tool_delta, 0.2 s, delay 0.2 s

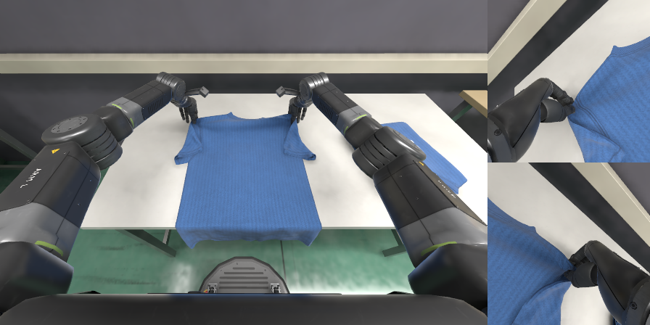R 210 522 610, 0 99 -13, 1 13 99, 0, tips 12 46 122, 23 51 126, 2 52 128, -12 47 122, -28 49 109. L -219 522 611, 0 99 -13, -1 -13 -99, 0, tips 17 -47 124, 23 -56 127, 7 -52 127, -13 -47 122, -27 -49 110. Base. Head 0 52. Camera 596, 0 80 59, 100 0 0

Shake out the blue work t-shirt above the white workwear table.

R500500499500500500500t509536477i495474486m503483490l500500500 L500500499500500500501t505460475i495529486m497514492l500499500 B500500500 E500500
